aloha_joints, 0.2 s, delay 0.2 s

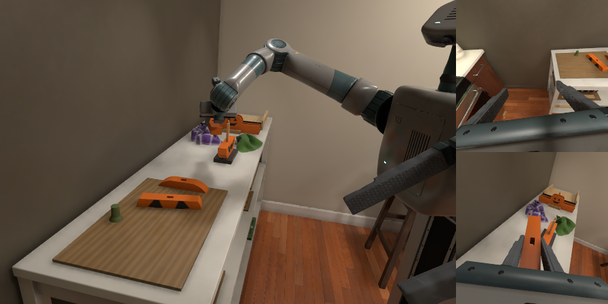R joints 117 33 -127 101 -107 110 140, 645 -421 1072, 11 -83 -55, -99 -13 0, 40. L joints 11 74 39 138 83 -94 -145, 471 458 1184, 78 -9 -62, -10 -99 2, 128. Torso joints 678. Base. Camera 649 695 1356, -6 -94 -34, -100 4 6
[0.190, 1.285, 0.673, 2.414, 1.450, -1.635, -2.537, 1.00, 2.037, 0.572, -2.220, 1.756, -1.860, 1.925, 2.448, 0.31, 0.678, 0.000, 0.000, 0.000]

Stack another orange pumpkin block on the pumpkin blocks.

[0.190, 1.285, 0.673, 2.414, 1.449, -1.635, -2.537, 1.00, 2.089, 0.746, -2.289, 1.707, -1.845, 1.987, 2.439, 0.22, 0.678, 0.000, 0.000, 0.000]
